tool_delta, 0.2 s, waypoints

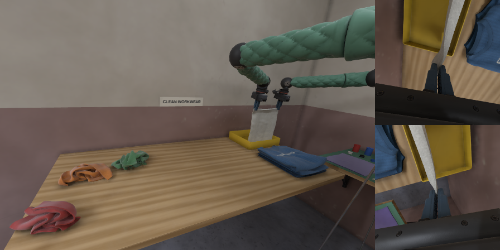R 770 209 1380, -5 99 13, -39 -14 91, 4. L 541 209 1278, -6 99 13, 39 14 -91, 4. Base. Camera 531, 2 28 96, 100 -7 0

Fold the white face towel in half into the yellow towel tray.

R501501501500500500498 L499499501500500500499 B500500500
